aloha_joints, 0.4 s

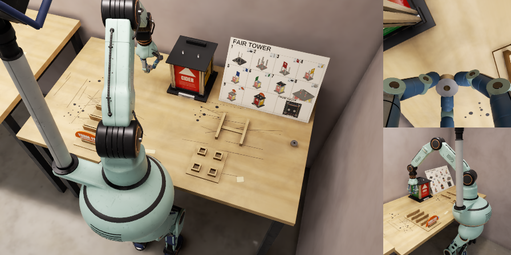R joints -17 38 95 -2 41 -107, 506 156 150, 1 0 -100, -58 82 0, 23, tips 0 -20 146, 17 10 145, -17 10 146. Torso joints 304. Base. Camera -462 -406 1252, 53 20 -82, 33 -95 -2
[-0.291, 0.669, 1.660, -0.040, 0.712, -1.865, 0.17, 0.000, -0.020, 0.146, 0.017, 0.010, 0.145, -0.017, 0.010, 0.146, 0.304, 0.000, 0.000, 0.000]

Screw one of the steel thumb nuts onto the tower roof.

[-0.189, 0.547, 1.534, -0.018, 0.961, -2.380, 0.06, 0.000, -0.005, 0.139, -0.001, 0.000, 0.135, 0.002, -0.002, 0.135, 0.304, 0.000, 0.000, 0.000]
